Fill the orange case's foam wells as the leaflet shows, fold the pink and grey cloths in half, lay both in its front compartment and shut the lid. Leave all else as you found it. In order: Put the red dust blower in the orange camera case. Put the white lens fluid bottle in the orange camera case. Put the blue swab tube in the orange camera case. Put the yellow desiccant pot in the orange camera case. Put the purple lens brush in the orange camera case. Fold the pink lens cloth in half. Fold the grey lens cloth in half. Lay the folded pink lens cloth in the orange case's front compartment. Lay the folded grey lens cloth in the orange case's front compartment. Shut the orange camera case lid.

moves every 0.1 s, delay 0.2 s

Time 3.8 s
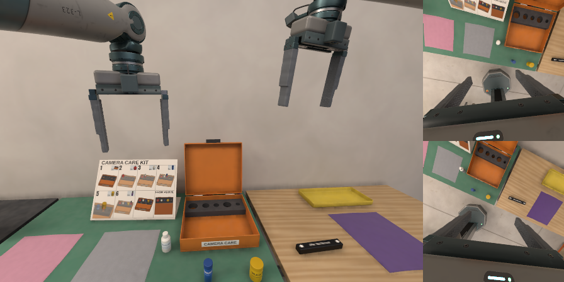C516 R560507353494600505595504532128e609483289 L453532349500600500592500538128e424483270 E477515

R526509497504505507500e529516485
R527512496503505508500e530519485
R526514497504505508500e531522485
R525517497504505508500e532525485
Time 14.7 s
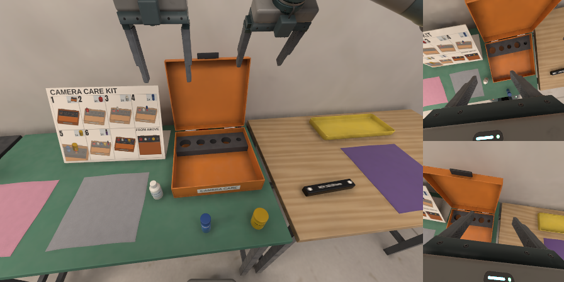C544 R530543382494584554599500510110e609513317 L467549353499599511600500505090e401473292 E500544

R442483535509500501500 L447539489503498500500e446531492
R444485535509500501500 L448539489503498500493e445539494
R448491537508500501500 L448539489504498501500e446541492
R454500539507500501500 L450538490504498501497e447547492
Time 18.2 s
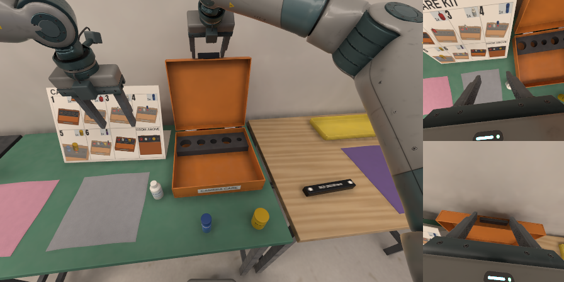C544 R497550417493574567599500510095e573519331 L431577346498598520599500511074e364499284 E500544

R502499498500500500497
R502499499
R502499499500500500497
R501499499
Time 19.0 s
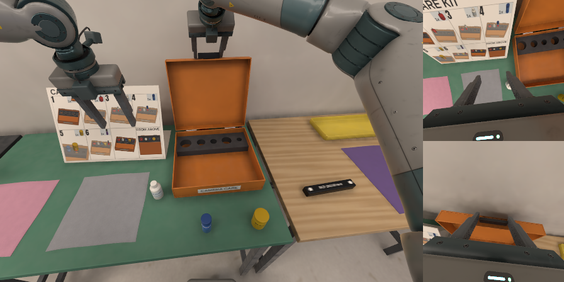C544 R497550417493574566599499510083e573518331 L431577346498598520599500511074e364499284 E500544

R500499499500500500497
hold
hold
hold
R501497485
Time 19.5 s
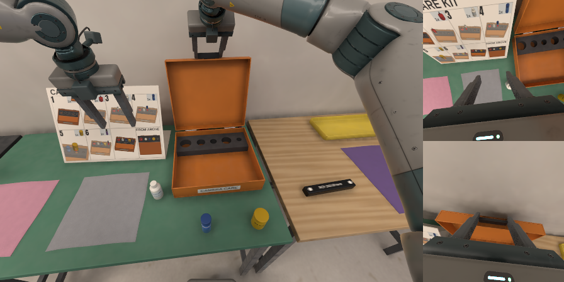C544 R497550417493574566599500510080e573519331 L431577346498598520599500511074e363499284 E500544

R503496470
R505495451499500500500
R506496440498500500500
R507501433
R507505432496499499500
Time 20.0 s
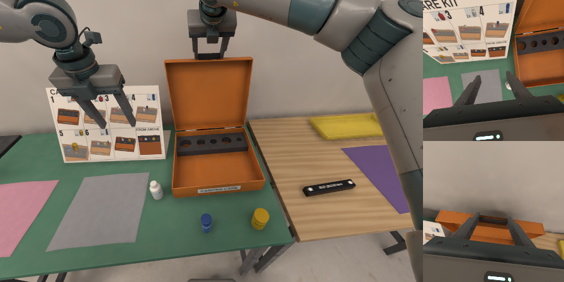C544 R498548406493574567600500510080e580516329 L431577346498598519599500511074e363499284 E500544

R507511433
R506516434495500499500
R506521435
R506525436496500499500
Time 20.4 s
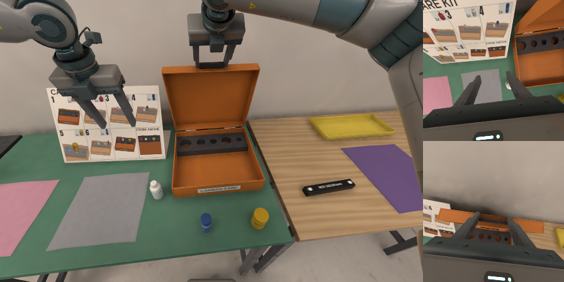C544 R500549384493575566599500510080e588513326 L431577346498598520599500511074e363499284 E500544

R506530438496499499500
R506534441496499499500
R505537443496499499500e500507503
R505541446496499499500e497510505
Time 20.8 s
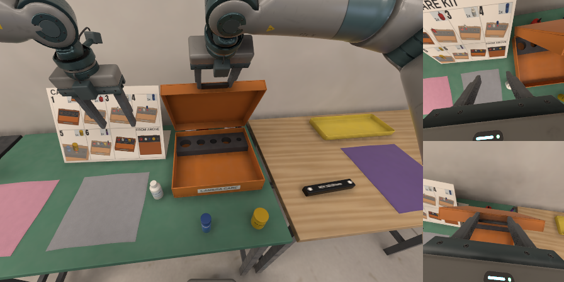C544 R502558362494577564600500510080e591514325 L431577346498598520599500511074e363499284 E500544

R505544449496499499500e492513507
R505549452496500499500
R504552457495500500500
R504554462e483520510
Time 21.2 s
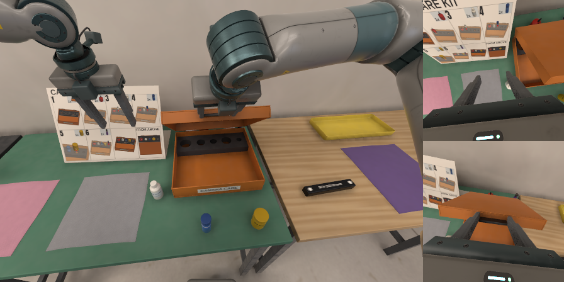C544 R504572344494578563599500510080e588518328 L431577346498598520599500511074e363499285 E500544

R503549470495500499500e485510507
R502539478e489507505
R501524488e497506504
hold
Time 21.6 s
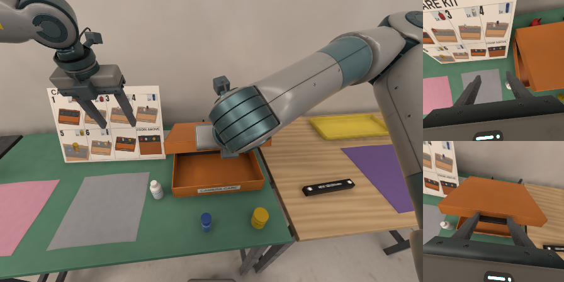C544 R506588332494579561599500510080e582522331 L431577347498598520599500511074e364499285 E500544

hold
R500501501
hold
L502499501
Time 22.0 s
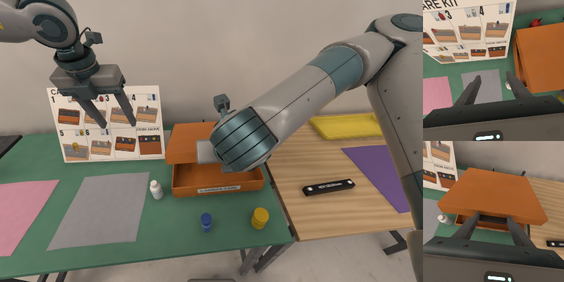C544 R506593329494581559599500510080e581522331 L431577347498598520599500511074e364499285 E500544

L510498509
L519496519
L531495531
L539494540e542488536
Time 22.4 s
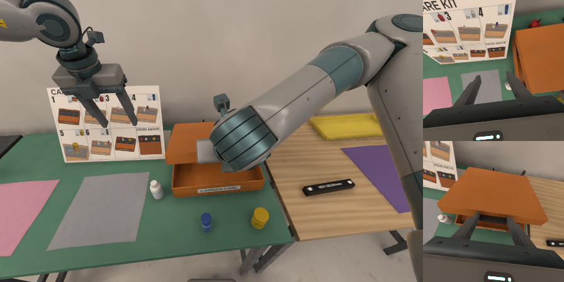C544 R506593329494581559599500510080e582522331 L434576349498598520599500511074e367498288 E500544

L543493544
L545493546
L545496546
L545501546
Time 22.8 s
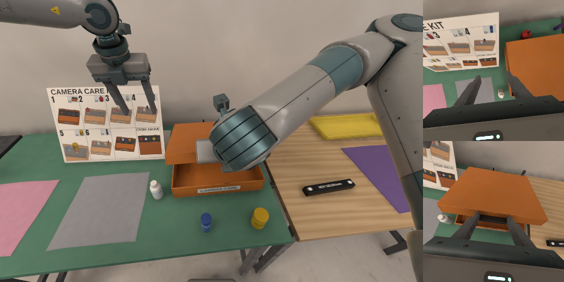C544 R506593329494581558599500510080e581522331 L447574364498598519599500511074e382494300 E500544

L543509546e550508536
L542516545
L539525542
L537533539
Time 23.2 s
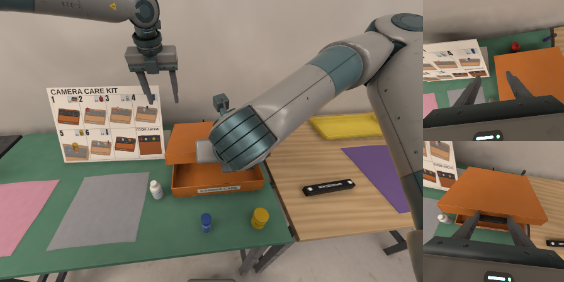C544 R506593329494581558599500510080e581522331 L462576380498598519599500511074e400497313 E500544

L534540536
L532544534
L530546532e540535526
L530547532e541536523
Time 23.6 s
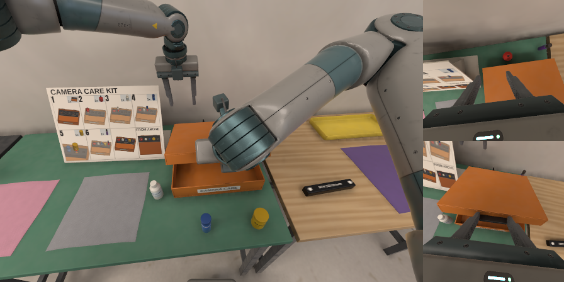C544 R506593329494581558599499510080e581522331 L475589393498598518599500511074e415507324 E500544

L529546531
L528545530
L523537525
L517528519
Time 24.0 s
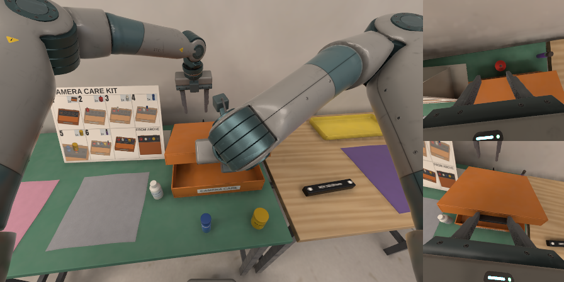C544 R506593329494581558599499510080e581522331 L485606404498598519599500511074e429519332 E500544

L509515511
L504507505
hold
hold
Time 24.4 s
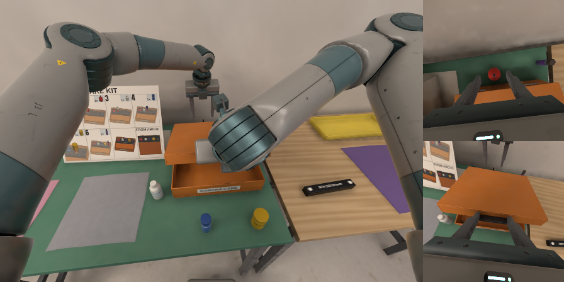C544 R506593328494581558599499510080e580522331 L490613409498598519599500511074e436527334 E500544

hold
hold
hold
L498499500
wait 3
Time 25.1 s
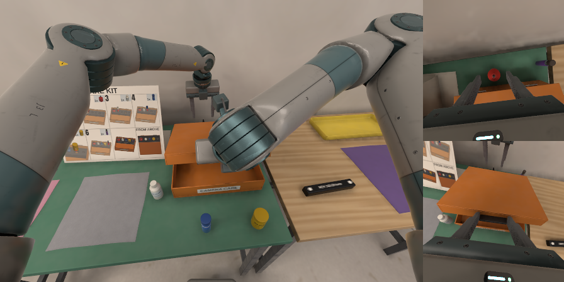C544 R506593329494581558599499510080e581522331 L490613410498598520599500511074e436527334 E500544

hold
L500510499
L500521498
L500533498
L499536498
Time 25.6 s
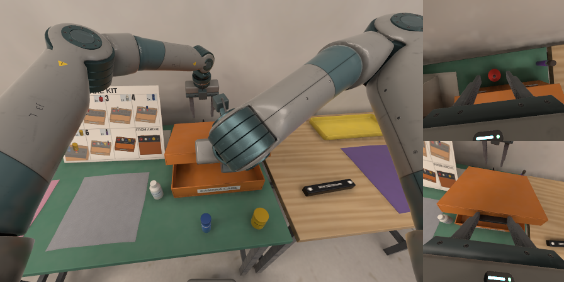C544 R506593329494581558599499510080e581522331 L490615410498598520599500511074e436529335 E500544

L499533498
L499527498
L500516499
hold
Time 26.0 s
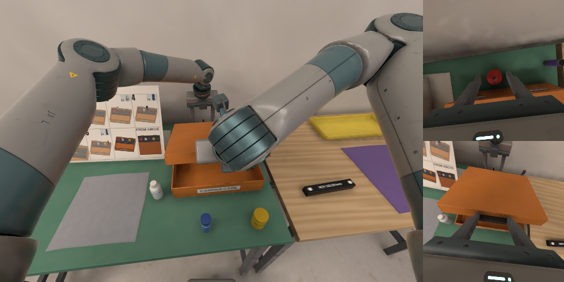C544 R506593329494581558599499510080e581522331 L489627409498598519599500511074e436535336 E500544

L500501499
L500499499500500500466
hold
hold
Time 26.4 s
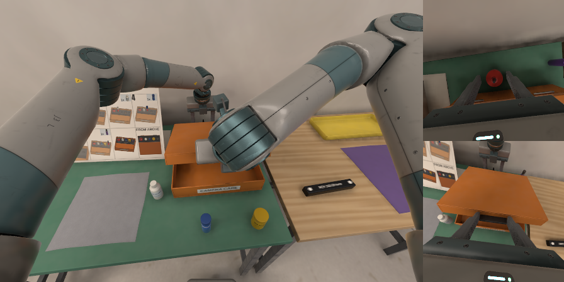C544 R506593329494581558599499510080e581522331 L489630409498598520599500511072e436536336 E500544

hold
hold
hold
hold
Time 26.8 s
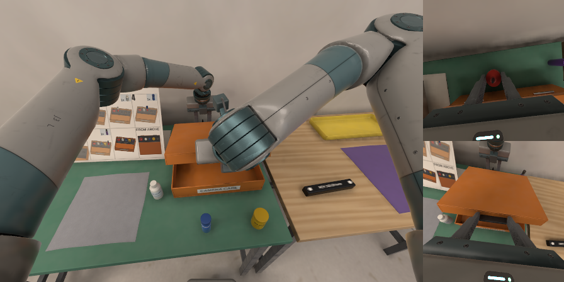C544 R506593329494581558599499510080e581522331 L489630409498598519599500511042e436536336 E500544

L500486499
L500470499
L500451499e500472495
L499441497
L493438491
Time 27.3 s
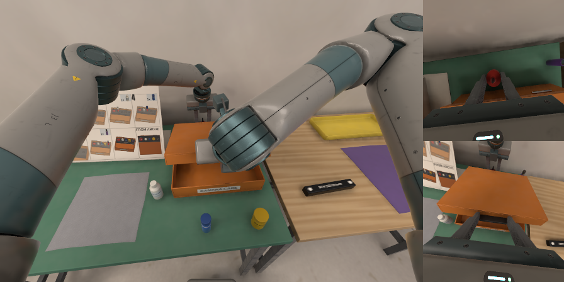C544 R506593329494581558599499510080e581522331 L489624409498598520599500511041e436532335 E500544

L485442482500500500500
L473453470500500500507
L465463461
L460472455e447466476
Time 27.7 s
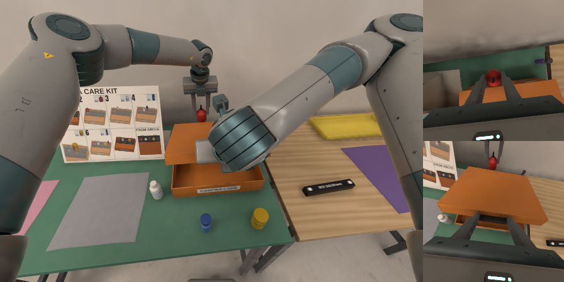C544 R506593329494581558599500510080e580522331 L486604406498598520599500510042e428517331 E500544

L458476452
L458478451
L458479451
L457483450
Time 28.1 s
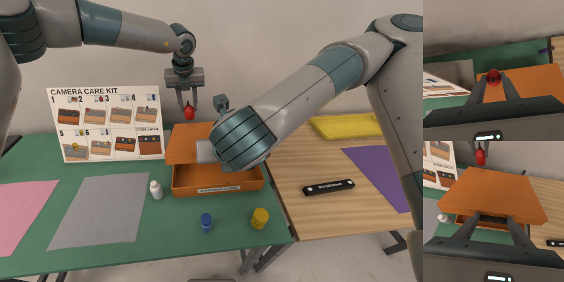C544 R506593329494581558599500510080e581522331 L473594391498598521599500510041e409505322 E500544

L457487450e450485466
L456493449e451489465
R500498503 L456497449
R499489509 L456504449
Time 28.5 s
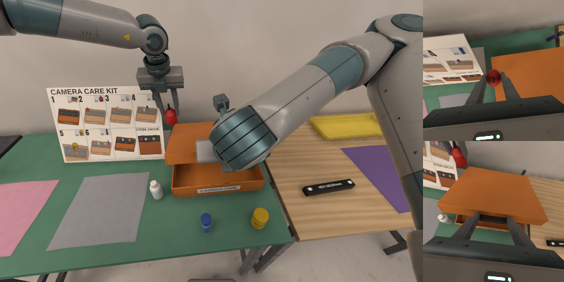C544 R506593329494581558599500510080e581522331 L458588374498598521599499510041e390499310 E500544

R498477516501500500500 L457508449e448513466
R497462526502500500500 L457511449e447523467
R497454534503500501500 L458512452e450525466
R496450541503500501500 L465511460e460520469
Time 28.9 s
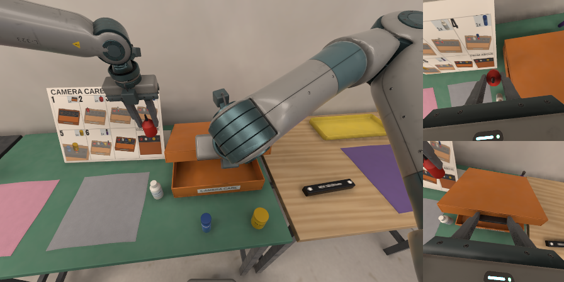C544 R505588331494581558599499510080e584518329 L443589356498598521599499510041e372502297 E500544

R495451545503500501500 L474509469
R495454549503500501500 L485505482
R495457552
R494461555504501501500
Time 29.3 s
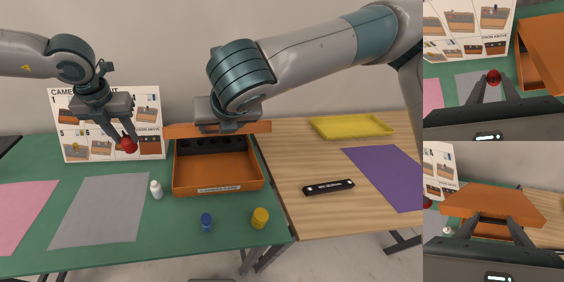C544 R504571344494580559599499511080e590511325 L431593343498598520599499510041e360508288 E500544

R494464556504500501500
R494469558504500501500
R493473559 L501499499
R493477561504501501500
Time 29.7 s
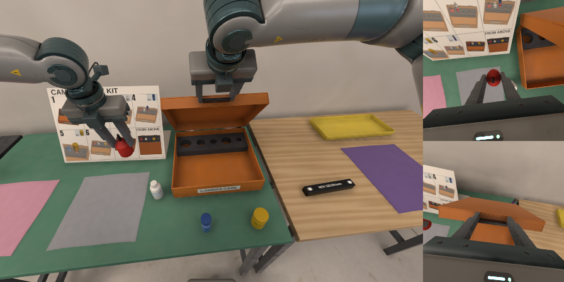C544 R502558362494579561599499511080e591509324 L430593342498598520599500510041e360508287 E500544

R493481562504501501500
R493487564
R493491565504501501500
R493496564504500500500
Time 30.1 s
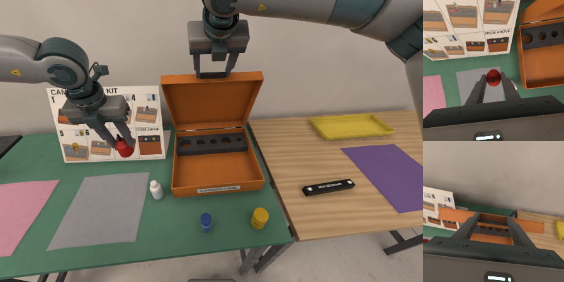C544 R500550383493578563599500511080e586510325 L430593342498598520599500510041e360508287 E500544

R493500561504500500500
R494503551
R495503538
R497502521502500500500
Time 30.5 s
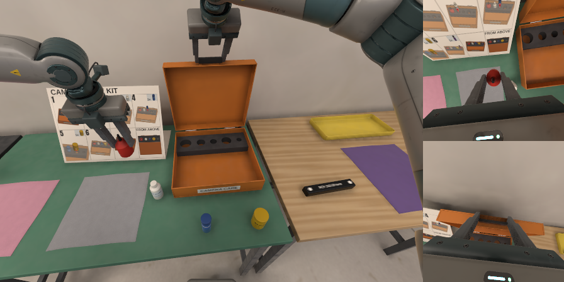C544 R498548405493576565599500511080e578513328 L430593342498598520599500510041e360508287 E500544

hold
hold
R500499499
hold
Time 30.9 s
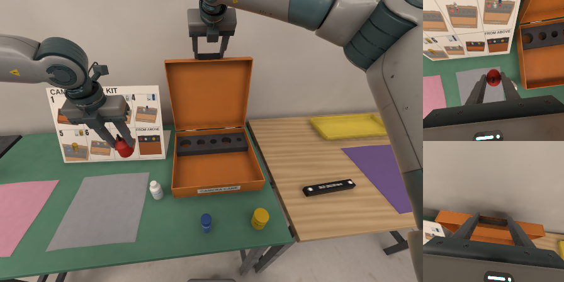C544 R497549412493575566599500511080e576515329 L430593342498598520599500510041e359508286 E500544

R500499499500500500520 L502499500
L510501505
R500497498 L521503512
R502489490 L535505521
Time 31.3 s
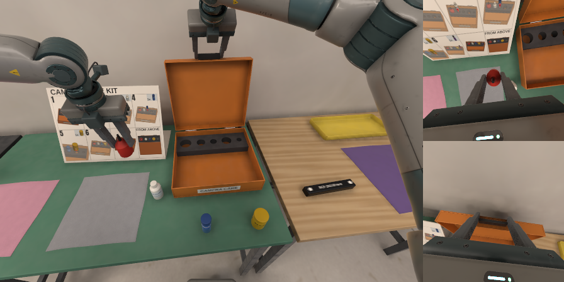C544 R497549412493575566599500511100e576515329 L430593342498598520599500510041e360508287 E500544

R505480481 L545506528e542491541
R513473469499501500500 L550507531e548492543
R522473461497501500497 L550507533e549496542
R534490462495500500500 L548507536e548502540
